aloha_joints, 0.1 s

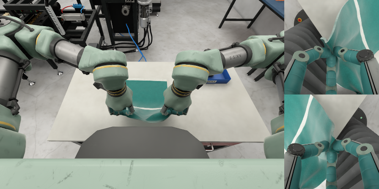R joints 87 33 -90 142 -129 110 74, 303 -116 1062, 0 0 -100, -100 0 0, 5, tips 0 -13 143, 10 4 142, -7 4 141. L joints 91 24 -95 139 -125 104 82, 303 74 1063, -1 0 -100, 100 0 -1, 1, tips 0 11 145, 6 -5 143, -4 -4 142. Torso joints 489. Base. Head 0 57. Camera 96 0 1510, 54 0 -84, 0 -100 0
[1.593, 0.427, -1.650, 2.419, -2.182, 1.819, 1.423, 0.00, 0.000, 0.011, 0.145, 0.006, -0.005, 0.143, -0.004, -0.004, 0.142, 1.520, 0.570, -1.575, 2.483, -2.247, 1.926, 1.287, 0.04, 0.000, -0.013, 0.143, 0.010, 0.004, 0.142, -0.007, 0.004, 0.141, 0.489, 0.000, 0.000, 0.000, 0.000, 1.000]

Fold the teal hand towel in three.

[1.743, 0.439, -1.484, 2.395, -1.952, 1.896, 1.354, 0.12, 0.000, -0.010, 0.131, -0.017, 0.010, 0.123, 0.017, 0.010, 0.124, 1.676, 0.570, -1.406, 2.457, -2.004, 2.006, 1.233, 0.06, 0.000, 0.005, 0.133, -0.013, -0.007, 0.125, 0.014, -0.008, 0.126, 0.489, 0.000, 0.000, 0.000, 0.000, 1.000]
